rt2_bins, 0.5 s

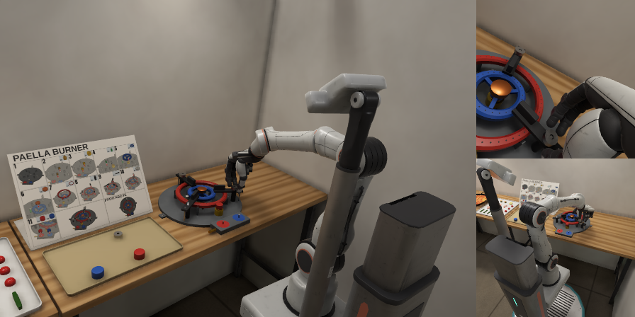R 552 -30 84, 4 -1 -100, 99 -15 4, 33, tips 19 39 176, 33 95 178, 8 91 178, -14 59 83, -32 59 76. Base. Camera -480 796 760, 72 -57 -39, -58 -81 12

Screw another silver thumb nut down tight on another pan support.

0 129 128 128 129 128 202 214 130 134 128 129 123 128 129 124 128 128 128 133 129 126 134 128 128 128
